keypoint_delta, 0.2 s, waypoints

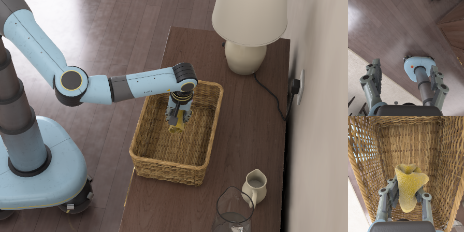R 5 1413 1130, -8 99 11, 97 10 -21, 23. L -399 1449 1951, 0 100 0, 58 0 -81, 104. Camera 2373, 0 78 63, 100 1 0

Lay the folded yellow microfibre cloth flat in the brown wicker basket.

R491546511521507478513499479 L500500500
